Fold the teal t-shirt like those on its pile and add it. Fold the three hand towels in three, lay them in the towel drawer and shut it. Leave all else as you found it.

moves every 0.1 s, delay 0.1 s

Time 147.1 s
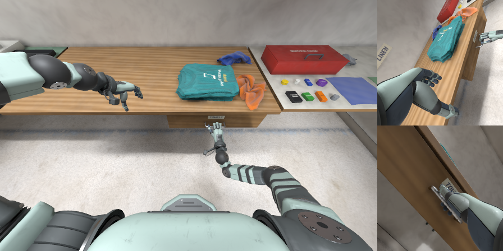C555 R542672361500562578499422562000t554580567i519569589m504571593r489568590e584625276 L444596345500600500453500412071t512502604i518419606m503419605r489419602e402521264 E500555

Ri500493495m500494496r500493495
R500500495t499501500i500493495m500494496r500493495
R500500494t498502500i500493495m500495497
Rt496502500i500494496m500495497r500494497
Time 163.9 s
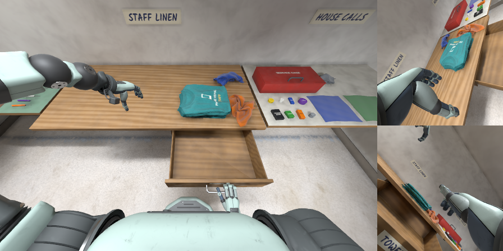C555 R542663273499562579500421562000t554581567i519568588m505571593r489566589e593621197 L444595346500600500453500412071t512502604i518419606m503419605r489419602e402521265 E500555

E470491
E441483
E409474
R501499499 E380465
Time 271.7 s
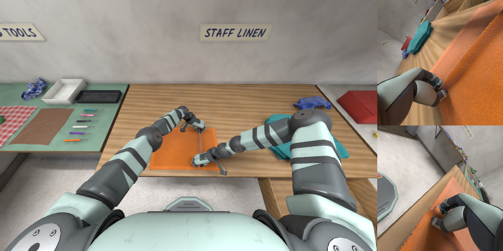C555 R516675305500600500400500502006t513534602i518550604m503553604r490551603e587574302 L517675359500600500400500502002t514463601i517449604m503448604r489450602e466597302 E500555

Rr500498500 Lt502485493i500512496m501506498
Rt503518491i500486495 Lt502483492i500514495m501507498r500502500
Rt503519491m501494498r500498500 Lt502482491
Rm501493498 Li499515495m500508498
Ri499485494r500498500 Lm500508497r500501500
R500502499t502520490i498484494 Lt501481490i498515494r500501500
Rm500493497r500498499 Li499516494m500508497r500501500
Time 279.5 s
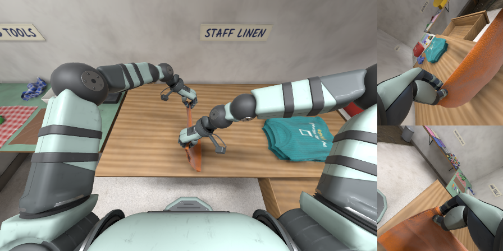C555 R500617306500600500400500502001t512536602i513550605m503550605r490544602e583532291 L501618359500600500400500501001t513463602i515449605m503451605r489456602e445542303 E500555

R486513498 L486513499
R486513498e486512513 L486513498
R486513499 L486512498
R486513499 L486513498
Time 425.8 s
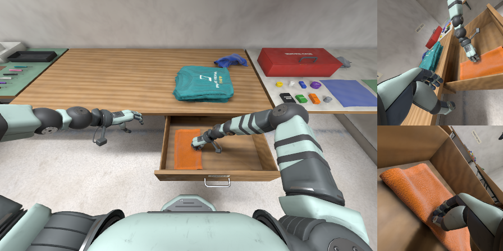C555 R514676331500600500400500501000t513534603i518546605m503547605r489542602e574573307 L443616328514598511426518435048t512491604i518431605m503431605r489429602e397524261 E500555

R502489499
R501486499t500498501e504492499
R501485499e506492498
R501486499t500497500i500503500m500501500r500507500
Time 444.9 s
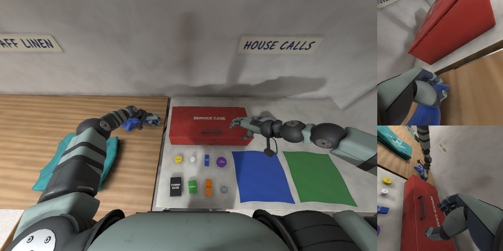C555 R556620325481597518430474567052t512507604i518572605m503572605r489573602e626559249 L446675373500600500416500446001t514463600i518449603m503448603r489447602e424587304 E500555

Lt501485493i499514495m501505499r500504500
hold
Lt501485492i499515495m500505499
Lt502484492m500506499r500502500
Li499515494m500506498
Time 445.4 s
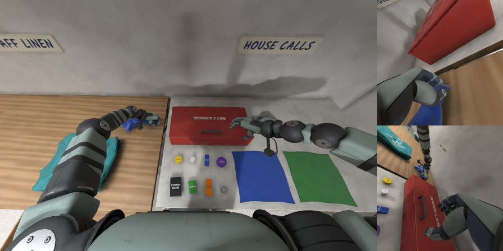C555 R556620325481597518430474567052t512507604i518572605m503572605r489573602e626559249 L446675373500600500416500446000t515462601i518450605m503450604r489452603e424587304 E500555

L499498498t501482491i498516494m501506498r500502500
L498493498r500502500
L497488498m500506498
L496484497t502481490i499517493r500502499
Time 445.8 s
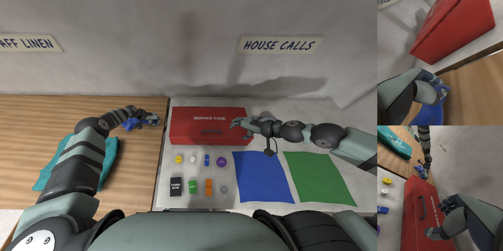C555 R556620325481597518430474567052t512507604i518572605m503572605r489573602e626559249 L445674373500600500416500446000t514462601i517450605m504452604r489454603e424586304 E500555

L496484497m500507497
L496484497
L496484497r500501500
L496484497i501518493
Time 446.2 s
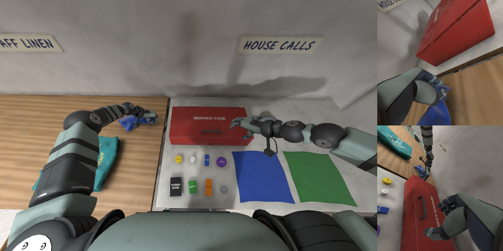C555 R556620325481597518430474567052t512507604i518572605m503572605r489573602e626559249 L444667373500600500416500446000t513462601i516450605m503452604r489456602e421579304 E500555

L495483498
L493481498501498499500t502480490
L492478498502497497500r500501500
L491476499502497497500t502480490i493512495m501507497
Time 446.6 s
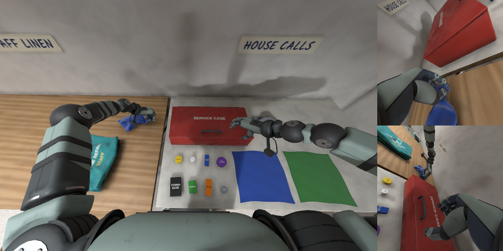C555 R556620325481597518430474567052t512507604i518572605m503572605r489573602e626559249 L441660372501600501417502445000t514461601i524455604m503452604r489456602e419571303 E500555

L490476499502497497500m501508497
L490476499502497497500i493513494r500501500
L491476499503497497500t503480489i495515493m501509496
L491475500503497497500r500501500
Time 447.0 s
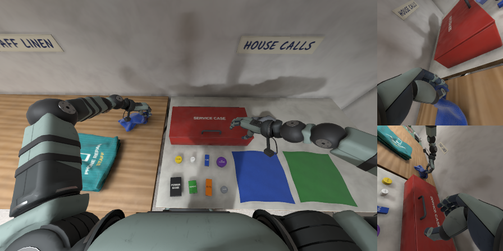C555 R556620325481597518430474567052t512507604i518572605m503572605r489573602e626559249 L438650373506600505419507441000t512460602i519454605m503452605r489457602e414563301 E500555

L491476499502497496500i498517492
L490476499502497496500e487490489
L491477499502497497500
L491476499502497497500
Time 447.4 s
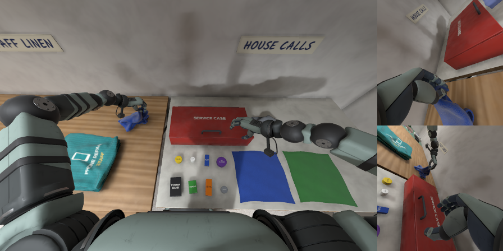C555 R556620325481597518430474567052t512507604i518572605m503572605r489573602e626559249 L434640373510599509423513438000t512461602i520454605m503451606r489458602e409557297 E500555

L491478499502497497500i496516493
L495486499
hold
L500499499i498517492m501510495r500501500
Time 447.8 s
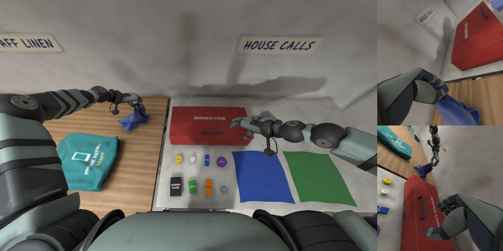C555 R556620325481597518430474567052t512507604i518572605m503572605r489573602e626559249 L431632373513598511425517436000t511461602i518454605m503451606r489458602e406553293 E500555

hold
hold
Lt505479489
hold
hold
Lm501511495
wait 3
L499485499502500498500
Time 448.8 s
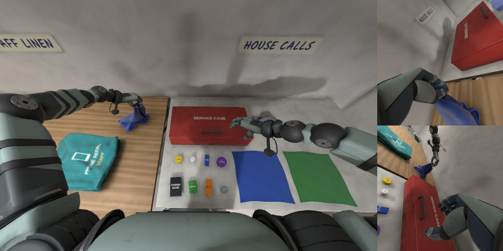C555 R556620325481597518430474567052t512507604i518572605m503572605r489573602e626559249 L431632373513599511425517436000t511460602i519453606m503451606r489459602e406553293 E500555

L498472500504499496500
L497465500504499496500
L497466499504499496500
L497466499504500495500
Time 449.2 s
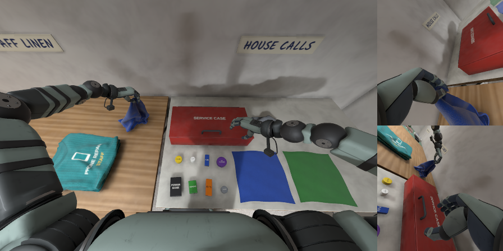C555 R556620325481597518430474567052t512507604i518572605m503572605r489573602e626559249 L430619374518597517427525436000t511460602i519453606m503451606r489459602e403547289 E500555

L497467500504500495500
L498467501504499496500
L498467500504499496500
L497466499504499495500
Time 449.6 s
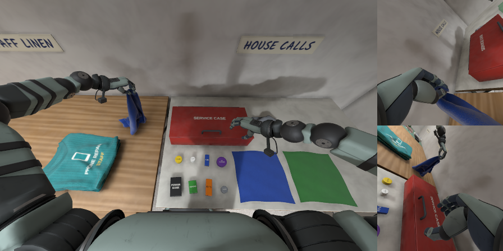C555 R556620325481597518430474567052t512507604i518572605m503572605r489573602e626559249 L430605375525594523430533437000t511460602i519453606m503451606r489459602e400543284 E500555

L497466499504499495500
L497467500504499496500
L499467500504500496500
L501468498504499496500
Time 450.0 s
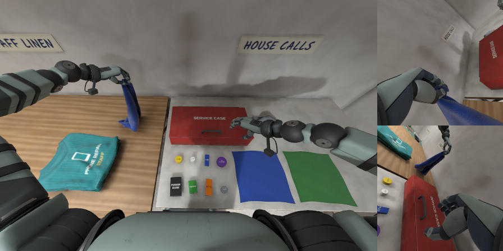C555 R556620325481597518430474567052t512507604i518572605m503572605r489573602e626559249 L429593376530591528432541438000t511460602i519453606m503451606r489459602e398540281 E500555

L504470495504499496500
L505471493504499496500
L505471494504499495500
L506471494504499495500
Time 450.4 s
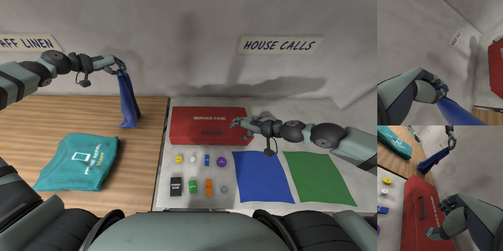C555 R556620325481597518430474567052t512507604i518572605m503572605r489573602e626559249 L431579374536587534437549440000t511460602i519453606m503451606r489459602e396536275 E500555

L506471494504499496500e495496490
L505471494504499496500
L505470494505499496500
L506470494504499496500
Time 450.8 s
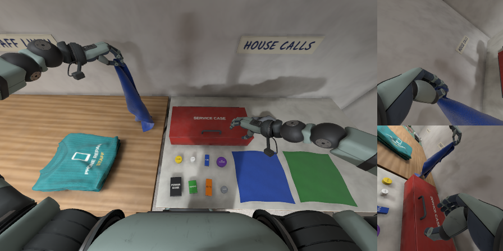C555 R556620325481597518430474567052t512507604i518572605m503572605r489573602e626559249 L433566373540582540441557443000t511460602i519453606m503450606r489459602e394534270 E500555

L506470494504499496500
L506471494504499495500
L506472493504499496500
L511476488503499497500
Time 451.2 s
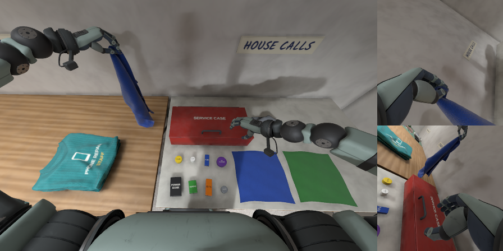C555 R556620325481597518430474567052t512507604i518572605m503572605r489573602e626559249 L436554371545577545446563445000t511460602i519453606m503450606r489459602e394531266 E500555

L517480482502500498500
L519482479502500498500
L519482478
L520482479501500499500
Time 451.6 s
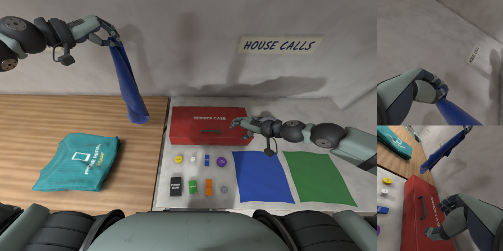C555 R556620325481597518430474567052t512507604i518572605m503572605r489573602e626559249 L443547364546575547448566446000t511460602i519453606m503450606r489459602e393528261 E500555

L520482479501500499500
L519482479502500499500
L519483479502500499500
L519483479501501498500e497500490
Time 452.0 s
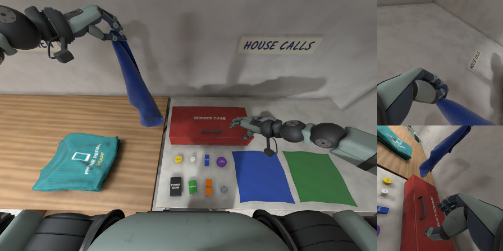C555 R556620325481597518430474567052t512507604i518572605m503572605r489573602e626559249 L452538355547573549449568448000t511460602i519453606m503450606r489459602e394523252 E500555

L519482479501501498500e491508493
L518482480502500499500e489511496
L517483481502500499500e492509498
L511489487e496505499
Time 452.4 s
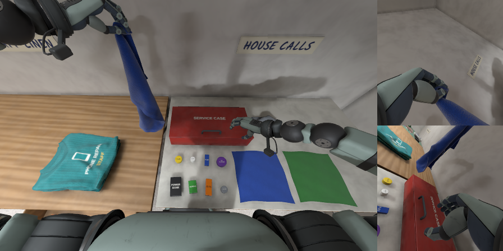C555 R556620325481597518430474567052t512507604i518572605m503572605r489573602e626559250 L459532348549571550450570450000t511460602i519453606m503450606r489459602e391526250 E500555

hold
hold
hold
hold
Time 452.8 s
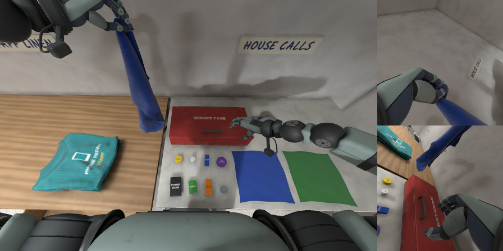C555 R556620325481597518430474567052t512507604i518572605m503572605r489573602e626559250 L461530346549571550450571450000t511460602i519453606m503450606r489459602e390527249 E500555

hold
hold
hold
hold
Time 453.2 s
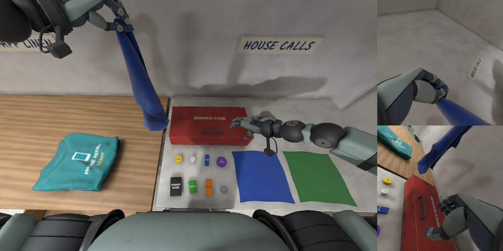C555 R556620325481597518430474567052t512507604i518572605m503572605r489573602e626559250 L461530346550571550450571450000t511460602i519453606m503450606r489459602e390527249 E500555

hold
hold
hold
hold
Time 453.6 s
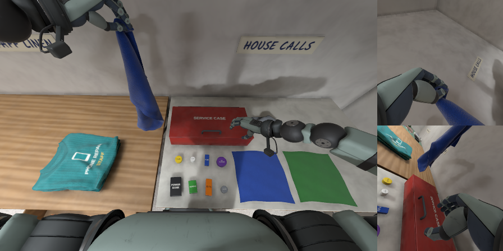C555 R556620325481597518430474567052t512507604i518572605m503572605r489573602e626559250 L461530346550571550450571450000t511460602i519453606m503450606r489459602e390527249 E500555

hold
hold
hold
B494501500
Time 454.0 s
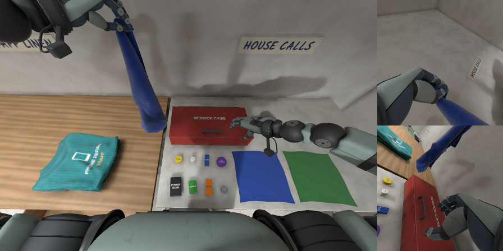C555 R556620325481597518430474567052t512507604i518572605m503572605r489573602e626559250 L461530346550571550450571450000t511460602i519453606m503450606r489459602e390527249 E500555

B483502500
B471504500
B460506500
B451507500
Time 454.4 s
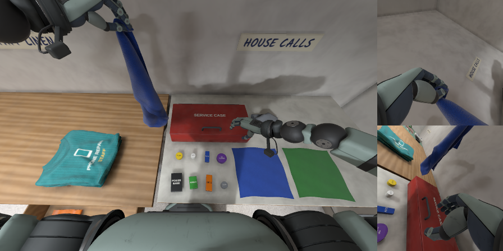C555 R556620324481597518430474567052t512507604i518572605m503572605r489573602e626560247 L461530345549571550450570450000t511460602i519453606m503450606r489459602e389527247 E500555

B443507501
B439508501
B436509500
B435509500
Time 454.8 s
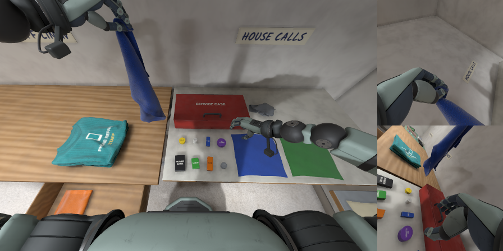C555 R556620325481596518430474567052t512507604i518572605m503572605r489573602e626559253 L461530346550571550450571450000t511460602i519453606m503450606r489459602e390528252 E500555

B437509501
B441508501
B447507500
B455506500
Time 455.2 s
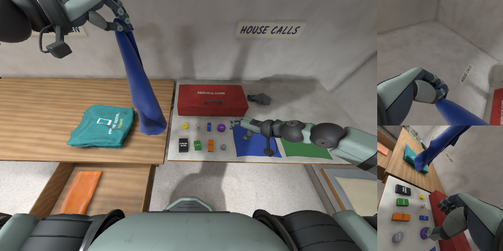C555 R556620326481596518430474566052t512507604i518572605m503572605r489573602e627559254 L461530346550571551450571450000t511460602i519453606m503450606r489459602e390528253 E500555

B465505500
B476503500
B487502500
B497502500
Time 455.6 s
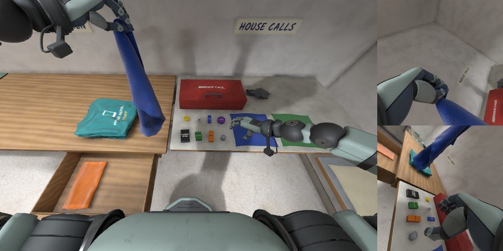C555 R556620326481596519430474567052t512507604i518572605m503572605r489573602e626559252 L461530347550571551450571450000t511460602i519453606m503450606r489459602e390527252 E500555

B501504500
B501508500
B500513500
B500518500
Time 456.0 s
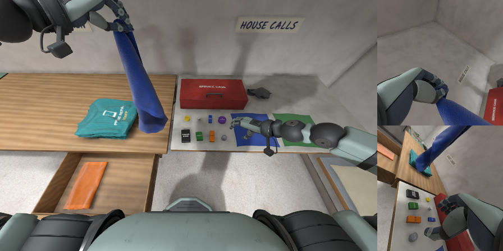C555 R556621325481597518430474567052t512507604i518572605m503572605r489573602e625559249 L461530346549571550450570449000t511460602i519453606m503450606r489459602e389527248 E500555

B499522500
B499527500
B499530500
B500534500
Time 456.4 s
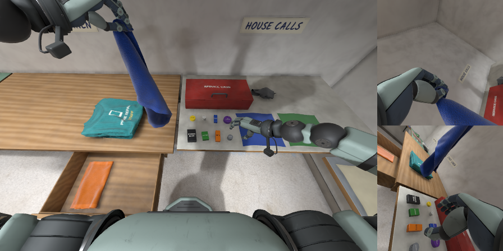C555 R556620326481596518430474567052t512507604i518572605m503572605r489573602e625559250 L461530346549571550450571450000t511460602i519453606m503450606r489459602e389527250 E500555

B500538500
B500542499
B500545499
B500549500
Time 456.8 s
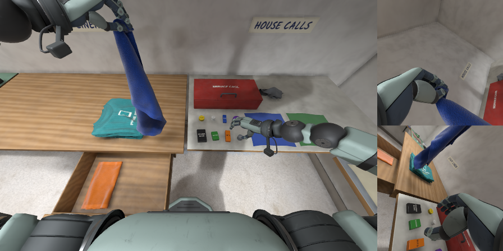C555 R556620325481596518430474567052t512507604i518572605m503572605r489573602e625559250 L461530346549571550450571450000t511460602i519453606m503450606r489459602e389527249 E500555

B500552500
B500555500
B500557500
B499560500
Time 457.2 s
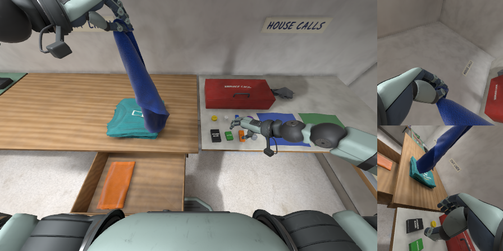C555 R556620325481596518430474567052t512507604i518572605m503572605r489573602e629559250 L461530346549571550450571450000t511460602i519453606m503450606r489459602e393527249 E500555

B499563499
B500565499
B500567500
B499568500
